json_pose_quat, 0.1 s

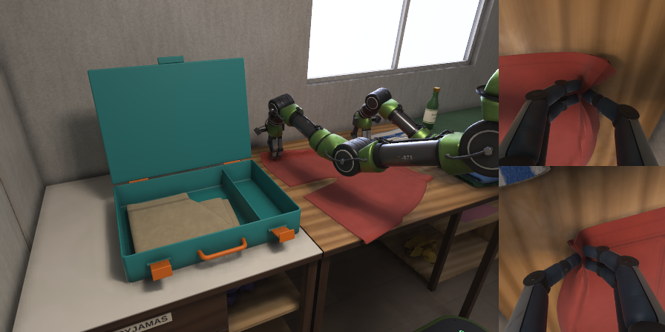R 739 -44 25, -2 1 -100, -100 8 2, 2, tips 0 -9 143, 12 9 144, -12 9 144. L 812 340 33, -3 0 -100, 99 -14 -3, 0, tips 0 7 142, 12 -9 145, -12 -9 145. Base. Camera -256 950 620, 80 -37 -46, -43 -90 -1
{"right": {"position": [0.739, -0.044, 0.025], "rotation": [0.004, 0.678, -0.735, -0.007], "gripper": 0.002, "thumb": [0.000, -0.009, 0.143], "index": [0.012, 0.009, 0.144], "middle": [-0.012, 0.009, 0.144]}, "left": {"position": [0.812, 0.340, 0.033], "rotation": [0.010, -0.754, -0.657, 0.011], "gripper": 0.000, "thumb": [0.000, 0.007, 0.142], "index": [0.012, -0.009, 0.145], "middle": [-0.012, -0.009, 0.145]}, "base": [0.000, 0.000, 0.000]}

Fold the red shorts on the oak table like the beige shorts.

{"right": {"position": [0.732, -0.045, 0.044], "rotation": [0.003, 0.671, -0.741, -0.003], "gripper": 0.000, "thumb": [0.000, 0.007, 0.134], "index": [0.012, -0.003, 0.139], "middle": [-0.012, -0.005, 0.138]}, "left": {"position": [0.798, 0.338, 0.064], "rotation": [0.000, -0.754, -0.657, 0.002], "thumb": [0.000, -0.008, 0.134], "index": [0.012, 0.005, 0.138], "middle": [-0.012, 0.004, 0.139]}}
